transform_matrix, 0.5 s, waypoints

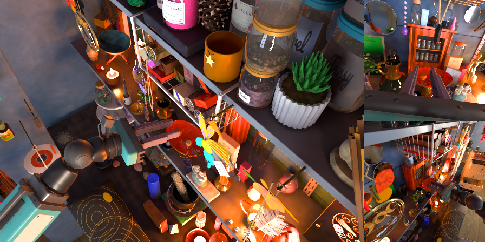R 742 -242 547, 85 -47 -23, -48 -88 0, 33. Camera 296 -556 1274, 52 33 -79, 53 -85 0
matrix: 0.201 -0.484 0.852 0.742 -0.114 -0.875 -0.470 -0.242 0.973 -0.002 -0.232 0.547; gripper: 0.033

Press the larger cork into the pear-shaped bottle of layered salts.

matrix: 0.162 -0.496 0.853 0.751 -0.092 -0.868 -0.487 -0.248 0.983 0.000 -0.186 0.537
